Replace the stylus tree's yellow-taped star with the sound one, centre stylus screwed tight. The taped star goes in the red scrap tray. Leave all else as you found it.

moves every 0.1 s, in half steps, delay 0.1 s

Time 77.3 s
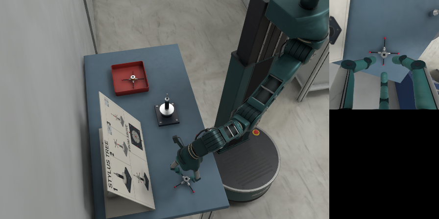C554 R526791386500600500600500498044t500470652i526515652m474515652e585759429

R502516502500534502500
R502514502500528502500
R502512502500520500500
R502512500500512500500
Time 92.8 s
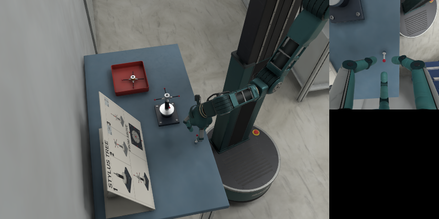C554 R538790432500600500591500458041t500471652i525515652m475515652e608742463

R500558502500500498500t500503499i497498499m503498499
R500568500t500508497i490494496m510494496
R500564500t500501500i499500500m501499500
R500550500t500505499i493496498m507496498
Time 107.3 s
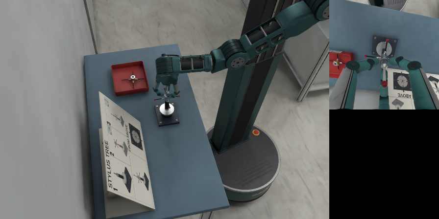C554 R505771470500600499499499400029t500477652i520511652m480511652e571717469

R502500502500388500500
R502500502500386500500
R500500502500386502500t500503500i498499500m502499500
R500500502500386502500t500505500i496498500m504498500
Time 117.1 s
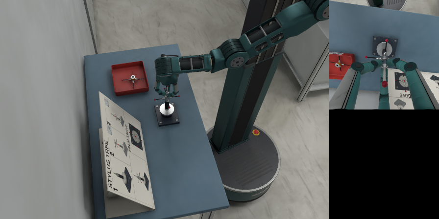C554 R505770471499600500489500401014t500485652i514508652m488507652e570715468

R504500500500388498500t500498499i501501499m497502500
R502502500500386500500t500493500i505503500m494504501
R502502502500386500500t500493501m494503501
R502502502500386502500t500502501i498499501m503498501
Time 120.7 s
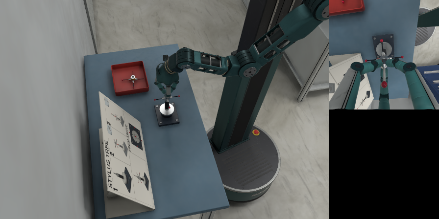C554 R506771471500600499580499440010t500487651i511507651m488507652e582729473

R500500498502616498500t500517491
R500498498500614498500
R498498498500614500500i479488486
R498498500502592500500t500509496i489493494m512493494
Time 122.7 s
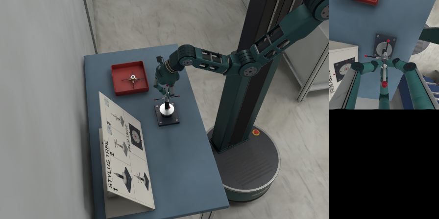C554 R506771470501600500597499476011t500487651i512507651m488507652e584732476

R500498500502614502500t500511494i486492491m516491490
R500498500502616500500t500513493i483490489m518490488
R500498500500616500500t500515492i481489487m520488486
R500498500500614500500i480489486m521488485
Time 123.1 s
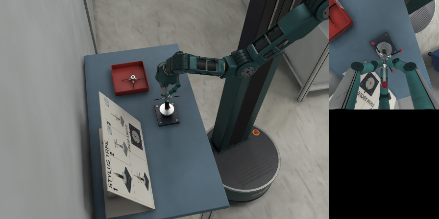C554 R506771471500600499548499412010t500487651i512507651m488507651e576723470

R500498498500614500500m521488486
R500498500502592500500t500508496i490494494m511494494
R500496500502548500500t500500499i500500501m500500501
R500496500500516498500t500499500i501500500m499500500
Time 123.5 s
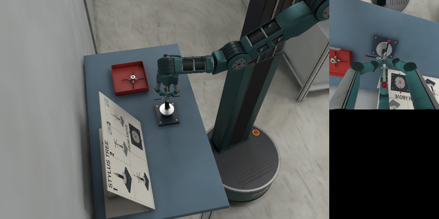C554 R506771471499600500480500402011t500487651i512507651m488507651e567711468

R500498500t500498500i501501500m499501500
Rt500498500i501501499m499501499
Ri502501499m498501499
Rt500494500i505503500m494503500
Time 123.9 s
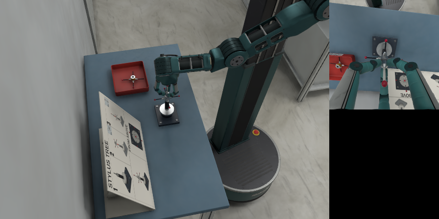C554 R506771471500600500477500403016t500484651i514508651m486508652e566710468

Rt500494501i505503501
Rt500495501m495503501
R502502498i502501501
hold
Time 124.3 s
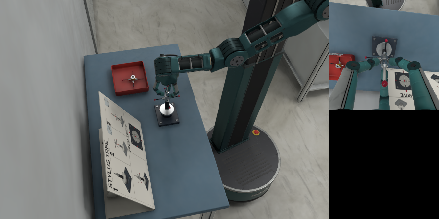C554 R506771471500600500477500403028t500478652i519511652m481511652e566710468

R500502500t500499500i501501500
hold
hold
R500500500500454502500
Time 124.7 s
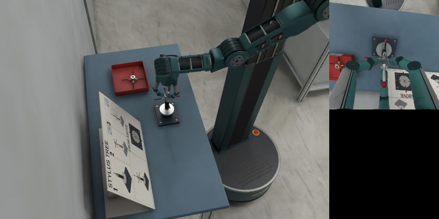C554 R506771470500600500477500403030t500477652i520512652m480512652e566710468

R500500498500408502500
R504500500500388500500
R502498502500386500500
R502500504500386500500
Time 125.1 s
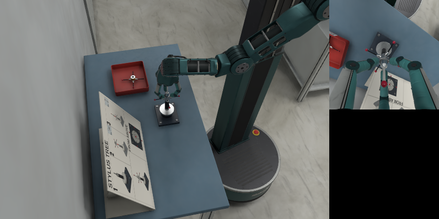C554 R506771470500600499528499404030t500477652i520512652m480512652e574721469

R502500502500386500500t500502500i498499500m502499500
R500500502500388502500t500508500i494496500m507496500
R500500502500394502500t500501499i498499499m502499499
R500500502500430502500t500507497i490494495m510494495
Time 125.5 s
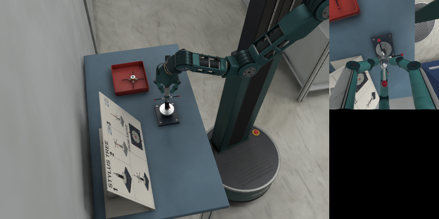C554 R506771470501600500594499465022t500481652i517510652m483510652e585732476

R500500502500470500500t500503500i497499500m503498500
R500500500498492500500t500502502m501499502
R500500500498504500500t500501502i505503502m495503502
R500502500500544500500t500501499i498499499m502499499
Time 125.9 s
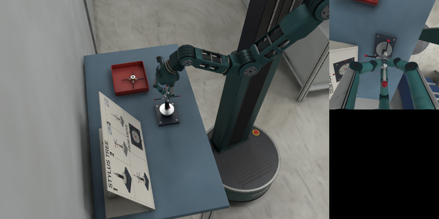C554 R506771470500600500599500487016t500484652i514508652m486508652e586733477

R502502500500588498500t500510495i487493494m513492493
R500500498500610500500t500516492i478487488m522487487
R500500500502614500500t500518491i479488487m522487486
R500498500502616500500t500517491
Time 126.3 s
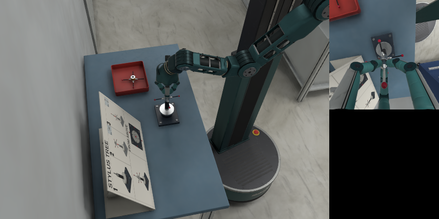C554 R506771470500600499573499432010t500486651i512507651m489506651e580728472

R500498500502616500500m520488487
R500498500500616500500
R500498500500606500500t500513493i485491490m515491490
R500498500500570500500t500504498i494497497m505497497
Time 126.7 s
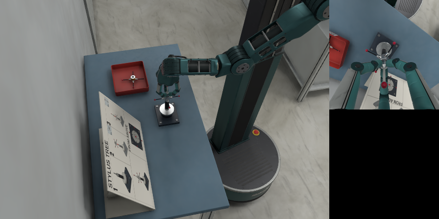C554 R506771470499600499499499400010t500486651i512507651m489506651e569714468

R500498500500522500500t500499500i501500500m499500500
R500498500500462500500t500499500
R500500500500414500500t500498500i501501500m499501500
R502500500500390500500t500498500i501501500m498501500
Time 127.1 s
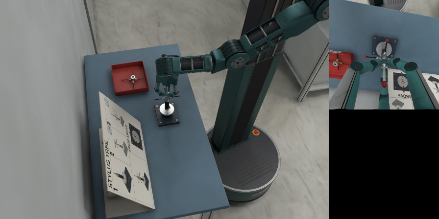C554 R506771470500600499498499400014t500484652i514508651m488507651e571717469

R502500500500386500500t500495500i505503500m494503500
R502500502500386500500t500494500i506503500m494504500
R500500502500386500500t500502501i499500501m501500501
R500500502500386502500t500504500i498499501m502499501
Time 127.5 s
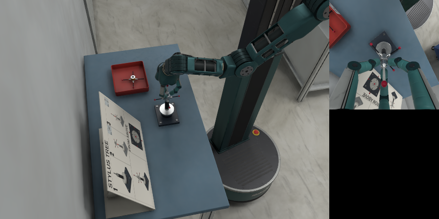C554 R506771470501600499564499423023t500480652i517510651m484510651e580727471

R500500502500394502500t500504500
R500500502500430502500t500504500i496498500m504498500
R500500502500470500500i496498500
R500502500498492500500t500504498i494497497m506497497
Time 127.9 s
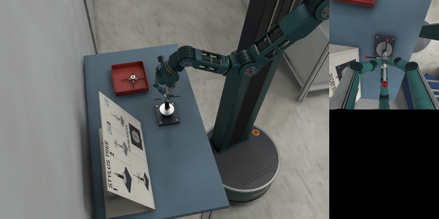C554 R506771470500600500599500483017t500484652i515509652m486508652e585732477

R500502500498504500500t500510494i487492492m513492492
R502500500500544500500t500512493i484491490m516491490
R502500500500588498500
R500498500500610500500t500512494i484491490m516491490
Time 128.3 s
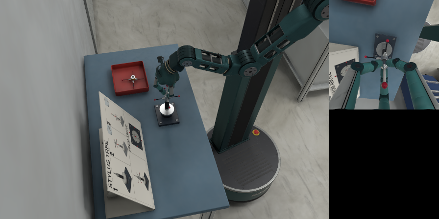C554 R506771470500600499594499467011t500487651i512507651m488507651e584731475

R502498498502616500500t500514493i482489488m518489488
R502498498502614500500t500515492i480488487m521488486
R500498498502616500500t500516491i479488486
R500498498500616500500
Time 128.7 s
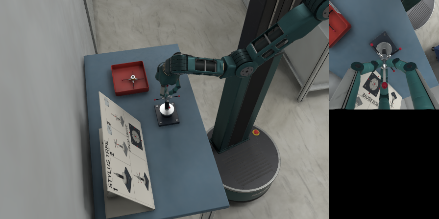C554 R506771471500600499539499408010t500487651i512507651m489506651e575722469

R500498498500608498500t500512494i484491490m516491490
R500498500502570498500t500504498i494497497m506497497
R500498498502522498500t500499500i501500500m499500500
R500498498500462500500t500499500m499501500
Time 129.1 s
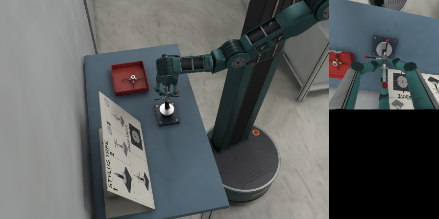C554 R506771471500600500480500402010t500487651i513507651m489507651e567711468

R500498498498414500500t500498500i501501500m498501500
R502500500500390500500i501501500m498501500
R502500500500386500500t500495500i505503500m495503501
R502502502500386500500t500493500i506503500m494503501
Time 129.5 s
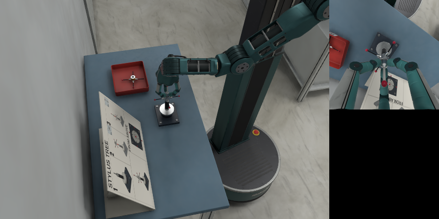C554 R506771470500600499538499408016t500483651i515509652m486508651e577724470

R502502502500386500500t500501501i499499501m501500501
R502500502500386500500t500503501i498499501
R500500502500394502500
R500500502500430502500t500505500i496497500m504498500
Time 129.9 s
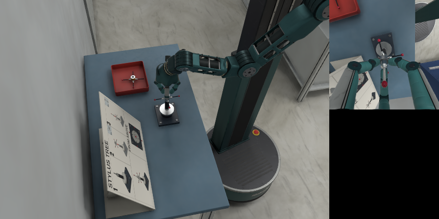C554 R506771470501600500594499465019t500482653i516509653m485509653e585732476

R500500502500472500500t500503499i496498499m503498499
R500500500498492500500t500509496i489493494m511494494
R500500500498504500500t500502499i498499499m502499499
R500500500500544500500t500508497i490494495m510494495
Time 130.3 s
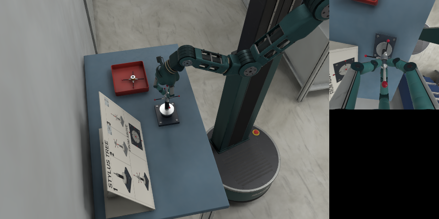C554 R506771470500600500599500487012t500486652i513507652m488507652e586733477

R500500500500588498500t500514493i482489489m518489489
R500500500500610500500t500518490i477487485m523487484
R500500500502614500500
R500498498502616500500i479488486m522488485
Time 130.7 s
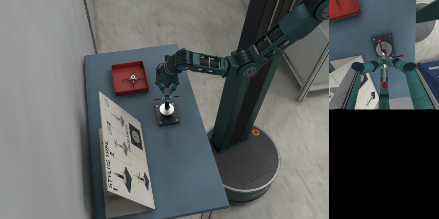C554 R506771470500600499573499432010t500487651i512507651m489506651e580728472

R502498498502616500500
R500498498500614500500i478487485
R500498500500608500500t500513493i483490489m517490489
R502498500500572498500t500504498i494496497m506497497
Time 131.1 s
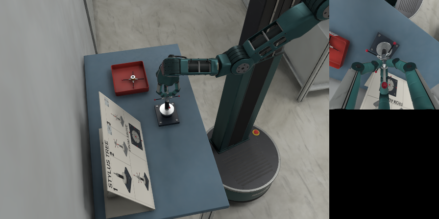C554 R506771471499600499499499400010t500487651i512507651m489506651e569714468

R500498498500522498500t500499500i501500500m499500500
R500498498500460498500t500499500m499501500
R502498498500414500500t500498500i501501500m499501500
R502500500500390500500t500498500i501501500m498501500
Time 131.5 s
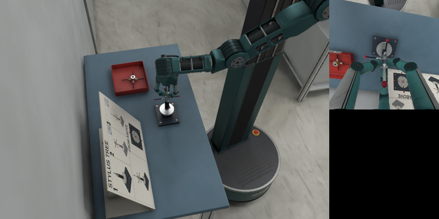C554 R505771470500600500490500401014t500485652i514508652m488507652e568713468

R502500500500386500500t500495500i505503500m495503500
R502500502500386500500t500493500i505503500m493504500
R500502502500386500500t500502501i498499501m502499501
R500502502500388500500m503498501
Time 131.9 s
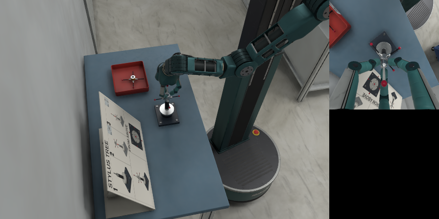C554 R506771470501600500565499424023t500480652i517510652m484509652e580727471

R500500502498394502500t500505500i496498500m503498500
R500500502498428502500t500503499i497498499m503498499
R500500502500468500500t500509496i489494494m510494495
R500500500500490500500t500515493i481489489m518489490
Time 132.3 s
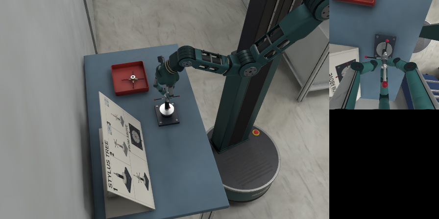C554 R506771470500600500599500484015t500484652i514508653m486508652e586733477

Rt500519490i477486484m523487484
Rt500517490
Rt500514492i480489487m519489487
Rt500510495i485491491m514492492
